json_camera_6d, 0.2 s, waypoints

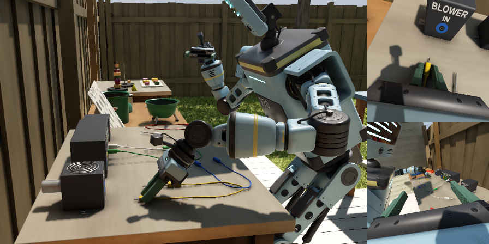R 73 -303 1696, -19 31 -93, -98 -11 16, 110. L -94 188 945, -65 75 9, -15 -24 96, 23. Base. Camera 1281, 0 -97 -25
{"right": {"position": [0.073, -0.303, 1.696], "rotation": [0.049, -0.945, -0.323, -0.980, -0.107, 0.165], "gripper": 0.110}, "left": {"position": [-0.094, 0.188, 0.945], "rotation": [-0.743, -0.613, -0.269, -0.148, -0.242, 0.959], "gripper": 0.023}, "base": [0.000, 0.000, 0.000]}

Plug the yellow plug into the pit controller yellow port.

{"right": {"position": [0.072, -0.303, 1.695], "rotation": [0.049, -0.945, -0.323, -0.980, -0.107, 0.165], "gripper": 0.110}, "left": {"position": [-0.094, 0.182, 0.945], "rotation": [-0.743, -0.612, -0.271, -0.151, -0.241, 0.959], "gripper": 0.000}, "base": [0.000, 0.000, 0.000]}
